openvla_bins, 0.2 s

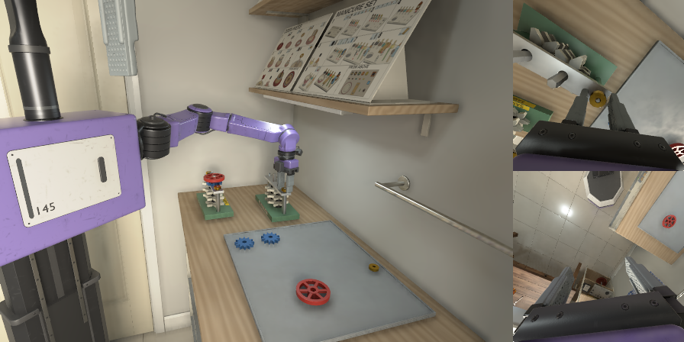R -148 -84 226, -1 95 30, 55 -25 80, 94. L 115 67 1215, -1 95 30, 61 24 -75, 38. Base. Camera 572, 1 -95 -30

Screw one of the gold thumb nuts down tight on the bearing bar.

128 128 128 128 128 128 255 128 128 128 128 52 104 103 128 128 128
